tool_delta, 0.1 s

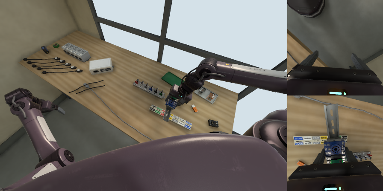R 172 574 315, -27 96 1, -88 -26 39, 60. L -559 621 252, 0 100 0, -97 0 -25, 110. Base. Camera 1537, 0 85 53, 100 0 0

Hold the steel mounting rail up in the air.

R478513487495502530490 L500500500500500500500 B500500500
